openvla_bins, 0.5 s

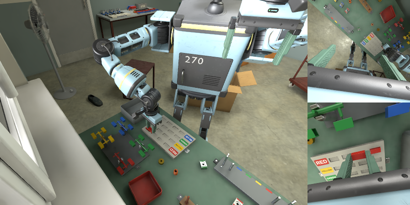R -14 139 873, -1 76 64, -66 -49 57, 33. L 245 -117 412, -1 77 64, -96 -19 22, 110. Base. Camera 1509, 1 -77 -64

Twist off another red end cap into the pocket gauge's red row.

140 146 159 128 127 128 0 128 128 128 128 128 128 255 128 128 128
